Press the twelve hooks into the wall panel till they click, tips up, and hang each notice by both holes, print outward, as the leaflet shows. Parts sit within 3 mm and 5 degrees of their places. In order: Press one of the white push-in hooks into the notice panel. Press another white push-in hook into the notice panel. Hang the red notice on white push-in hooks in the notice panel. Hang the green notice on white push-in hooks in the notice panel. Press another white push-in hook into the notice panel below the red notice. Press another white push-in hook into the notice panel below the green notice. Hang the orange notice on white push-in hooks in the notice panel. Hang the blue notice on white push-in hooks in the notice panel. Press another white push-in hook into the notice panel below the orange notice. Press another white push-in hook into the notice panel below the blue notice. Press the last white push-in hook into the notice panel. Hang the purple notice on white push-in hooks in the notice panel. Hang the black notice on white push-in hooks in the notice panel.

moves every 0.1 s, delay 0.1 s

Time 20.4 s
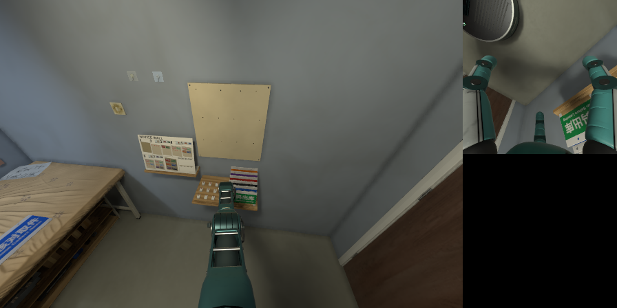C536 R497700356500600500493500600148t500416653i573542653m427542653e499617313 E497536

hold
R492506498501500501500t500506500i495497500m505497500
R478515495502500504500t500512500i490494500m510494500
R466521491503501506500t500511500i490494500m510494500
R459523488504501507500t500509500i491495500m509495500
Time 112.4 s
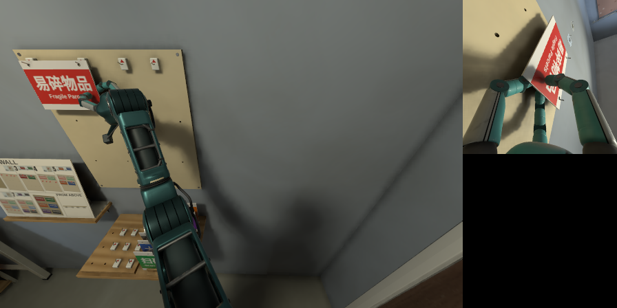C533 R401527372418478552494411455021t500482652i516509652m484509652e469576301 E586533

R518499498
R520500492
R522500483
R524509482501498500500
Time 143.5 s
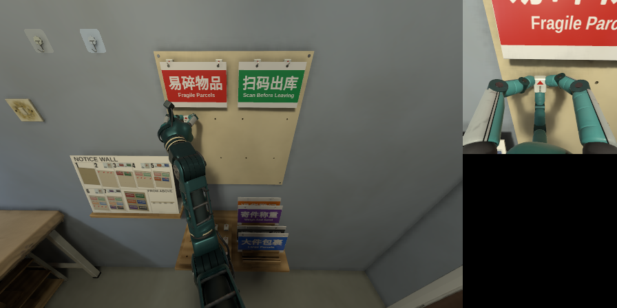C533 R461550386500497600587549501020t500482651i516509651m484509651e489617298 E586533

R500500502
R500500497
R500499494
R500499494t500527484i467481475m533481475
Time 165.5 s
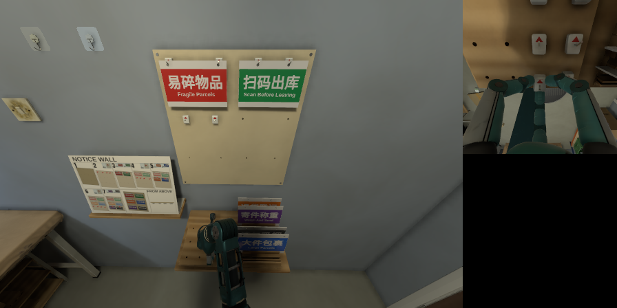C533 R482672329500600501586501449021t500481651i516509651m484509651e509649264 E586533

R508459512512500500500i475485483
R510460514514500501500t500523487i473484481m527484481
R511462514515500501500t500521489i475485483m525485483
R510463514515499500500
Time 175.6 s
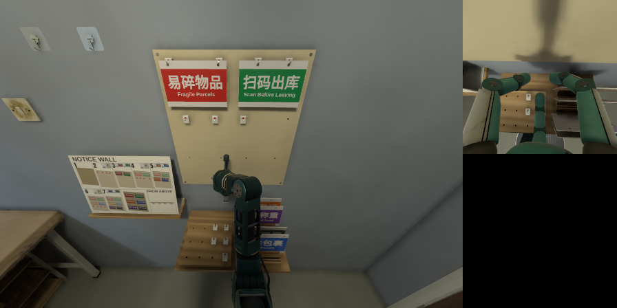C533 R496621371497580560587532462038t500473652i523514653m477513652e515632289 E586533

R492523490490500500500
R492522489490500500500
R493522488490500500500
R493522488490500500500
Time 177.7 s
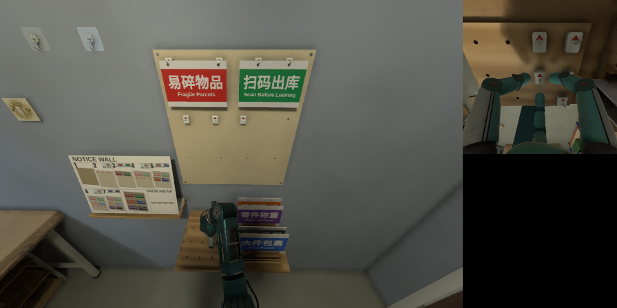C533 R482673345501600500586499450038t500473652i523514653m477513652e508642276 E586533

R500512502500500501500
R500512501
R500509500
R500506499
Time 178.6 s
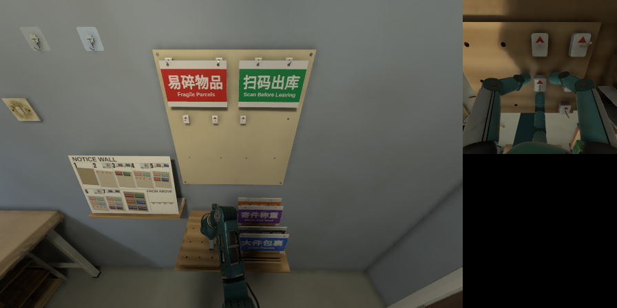C533 R482679345500600500586500450035t500474652i522513653m477513652e508643275 E586533

Rt500505500i495497500m504498500
Rt500505500i495497500m504498500
Rt500505500i495497500m504498500
Rt500506497i491495495m508496496
Rt500518490i477487484m523487486
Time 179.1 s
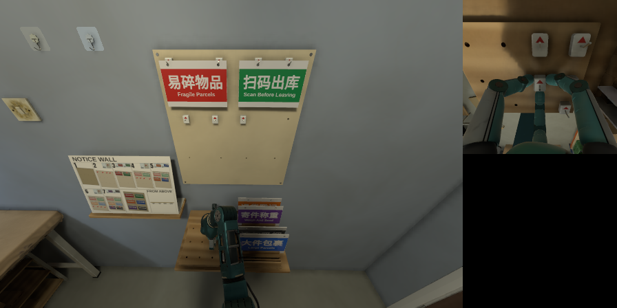C533 R482679345500600500586500450025t500479653i518510654m481511653e508643275 E586533

Rt500528482i465480471m534480473
Rt500530481i463479469m536479471
R500499501m534480472
R500493501m534481474
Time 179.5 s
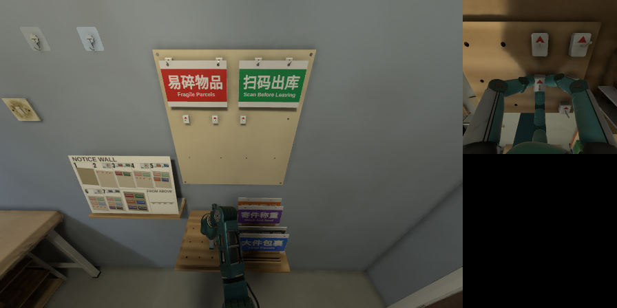C533 R482679345500600500586500450021t500481651i516509652m484509651e508643275 E586533

R500485501
R501474502501500500500
R503465505503500500500
R508460511508499501500
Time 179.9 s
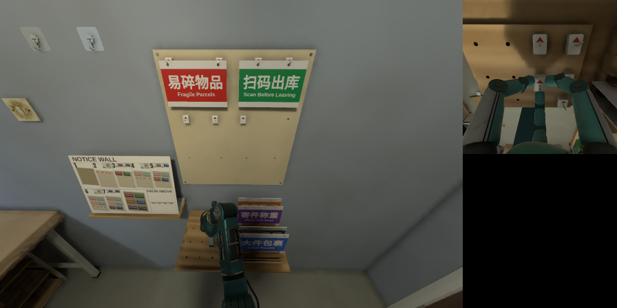C533 R482672345500600501586501450020t500482651i516509652m484509651e508641277 E586533

R513460517512499501500
R516461520514499501500
R516463519514499501500
R517464518515499501500
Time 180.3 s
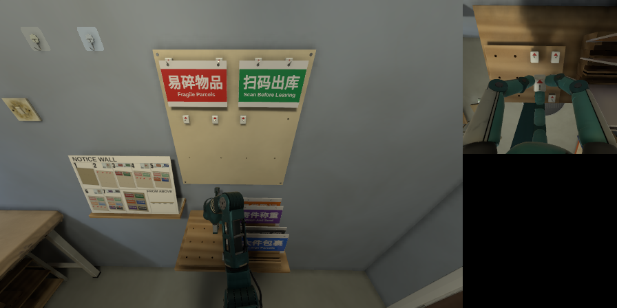C533 R487655353498599517587510452020t500482651i516509652m484509651e510638281 E586533

R518464517515499501500
R521465515515499501500
R522465514516499501500
R523465513516500501500
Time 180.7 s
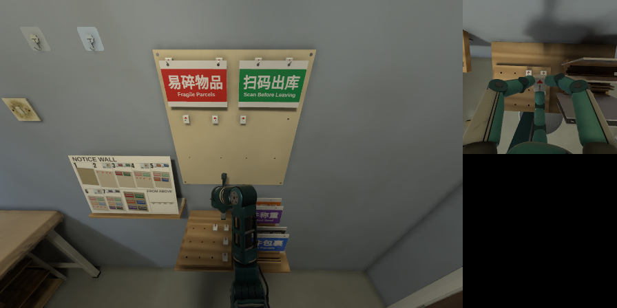C533 R494641360496593536587521456020t500482651i516509652m484509651e515636284 E586533

R524464512515500501500
R525464511515500500500
R526464510515500500500
R527464509516500500500
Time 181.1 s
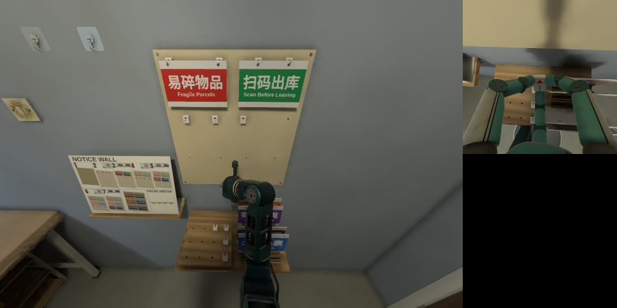C533 R506623367494580559587533464020t500482651i516509652m484509651e521634286 E586533

R527464508516501500500
R527463507515501500500
R527463506515501500500
R527463506515501500500
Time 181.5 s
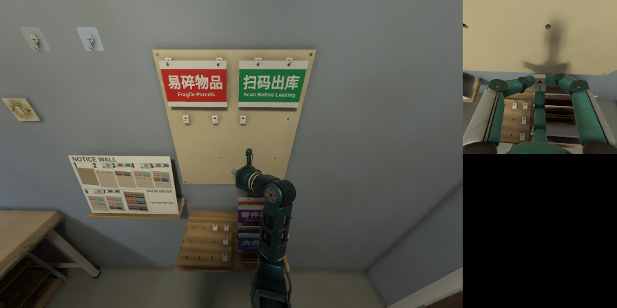C533 R517606371495564576587541472020t500482651i516509652m484509651e528632288 E586533

R526462505516501499500
R526462504516501499500
R526462502515501500500
R527462500515501500500
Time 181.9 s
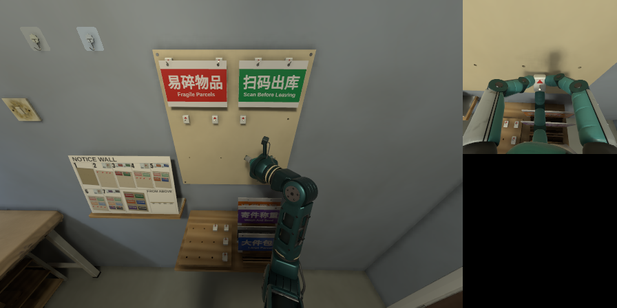C533 R529589374496545589587546481020t500482651i516509652m484509651e536629289 E586533

R526463498516501500500i464478469
R526462494516502500500i464478469
R526462492515502499500i464478469
R525462490515501499500i465478469
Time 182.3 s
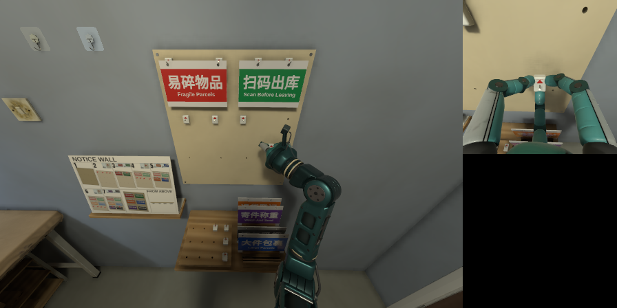C533 R539574374497526597586549489020t500482651i516509652m484509651e544626288 E586533

R524463490515501500500i465478469
R521468494513502500500i465478469
R517474499511501500500i465478470m533481475
R510485505i465478470
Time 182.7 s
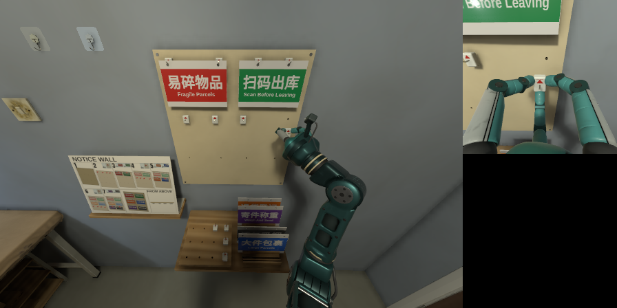C533 R551555370500502600587550499020t500482651i516509651m484509651e551622288 E586533

R503495510502501500500i465478470
Ri465478469
R499500502i465478469
R500500500i465478470
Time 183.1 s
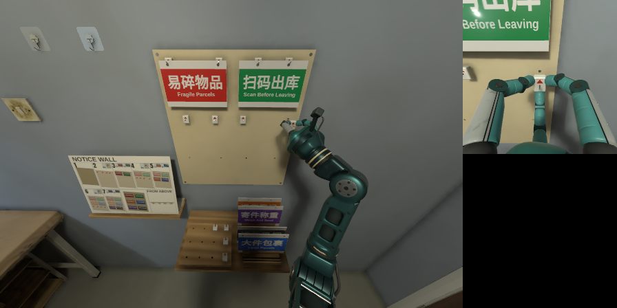C533 R554551372501496600587550501020t500482651i516509651m484509651e552620289 E586533

Ri465477470
R500500501i465477470
R500499507500499499500i465477470
R500498513t501529481i465477470
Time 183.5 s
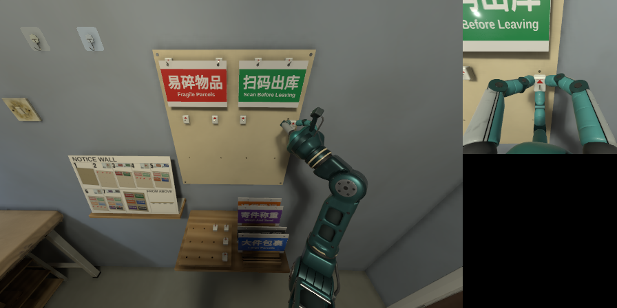C533 R554551373501496600587550501020t500482651i516509652m484509651e552620289 E586533

R500499514i465477470
R500499511i465477469
R501500508i465477469
R500500506i465477469
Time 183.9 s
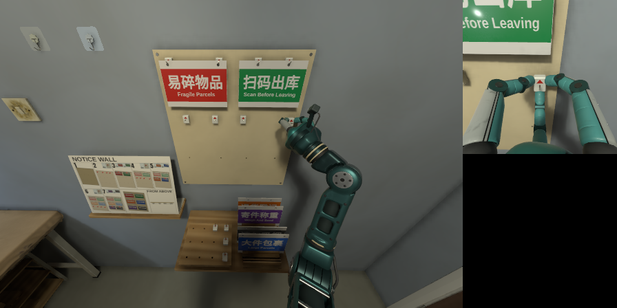C533 R554551378500496600587549502020t500482651i516509652m484509651e552618291 E586533

R500500506i465477469
R500499505i465477469
R500500504i465477469
Ri465477469
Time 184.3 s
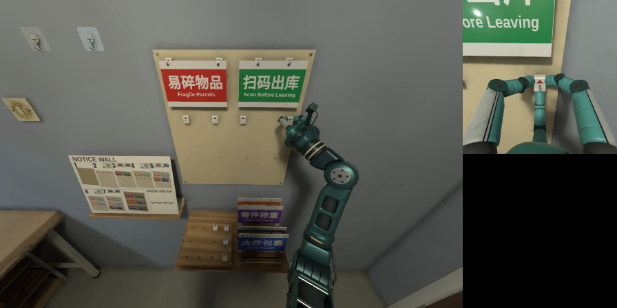C533 R554551381500496600587549502020t500482651i516509651m484509651e552617292 E586533

Ri465477469
Rt501529481i465477469
Rt501529481i465477469
R500500502t501529481i465477469
R500499506t501529481i465477469
R500499509i465477469
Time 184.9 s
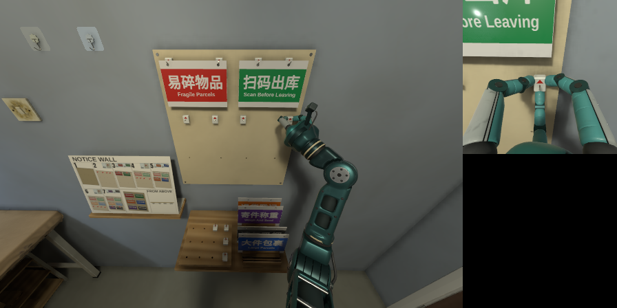C533 R554551381500496600587549502020t500482651i516509651m484509651e551616293 E586533

R500500510i465477469
R500500513t501529482i465477470
R501501516t501529482i465477470
Rm534480473
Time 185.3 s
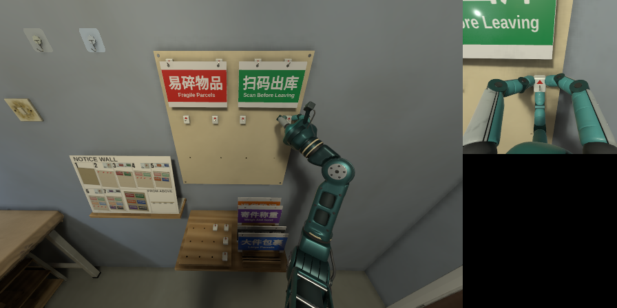C533 R554550385500496600587549502020t500482651i516509651m484509650e551616295 E586533

R501500514
R501500508
R501500502
R500500498
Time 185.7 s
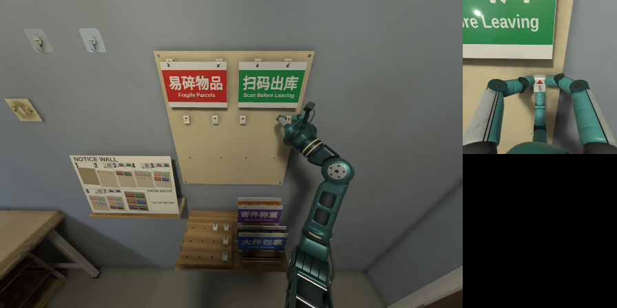C533 R554550384500496600587549502020t500482651i516509651m484509650e551616295 E586533

R500500495
R500500495
hold
hold
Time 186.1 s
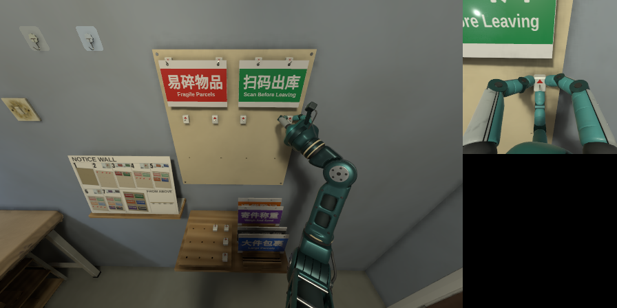C533 R554550382500496600587549502020t500482651i516509651m485509650e551616292 E586533

R500500495t500515493i480488488m519489489
Rt500501500i499500500m501500500
Rt500499500i501500500m499500500
Rt500499499i501500499m499501499
R500499497t500499499i500500499m499501499
